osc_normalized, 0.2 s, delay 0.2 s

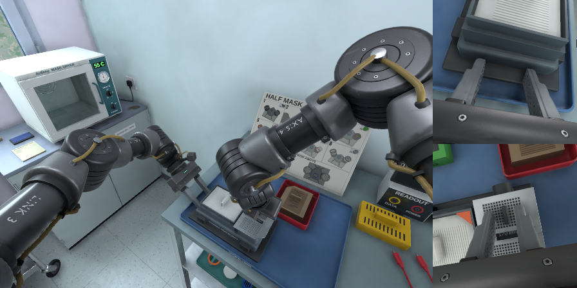R 517 -95 964, 42 -24 -88, -51 -86 0, 25. L 600 88 889, -39 -67 -64, -86 51 0, 49. Base. Camera 135 5 1479, 79 6 -61, 7 -100 0

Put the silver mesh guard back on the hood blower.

[0.000, 0.002, -0.007, 0.000, 0.000, 0.000, 0.95, 0.000, 0.000, 0.000, 0.000, 0.000, 0.000, 0.11, 0.000, 0.000, 0.000]
